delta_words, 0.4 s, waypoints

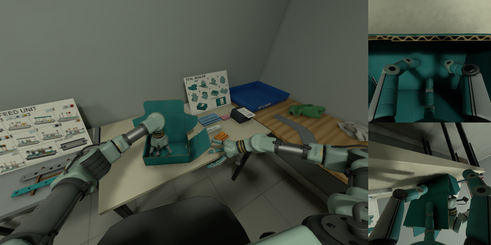R 141 556 407, -78 58 24, -60 -60 -53, 72, tips 0 -14 146, 69 40 146, -34 19 147. L -129 593 431, 0 100 1, -83 0 -56, 49, tips 0 33 147, 27 -16 147, -29 -17 147. Base. Camera 1411, 0 65 76, 100 0 0

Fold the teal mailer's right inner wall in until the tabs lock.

R left 66 up 20 near 5 tipaway 3 cw 4 tipleft 6t500500500i500500500m500500500 L left 1 down 10 near 2 tipaway 0 open 2t500500499i505497501m503503499 B500500500
